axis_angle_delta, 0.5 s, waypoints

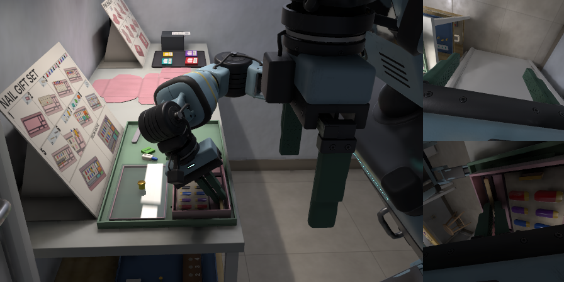R 436 -137 28, -54 -1 -84, 84 0 -54, 6. L 387 261 332, 0 0 -100, 0 100 0, 110. Base. Camera 494 582 536, -5 -88 -46, -100 5 2

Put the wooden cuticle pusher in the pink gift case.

right position: 0.2 0.0 0.2; rotation: 0.01 -0.64 -0.77 0.1; gripper: 2.1
base: 0.0 0.0 0.0
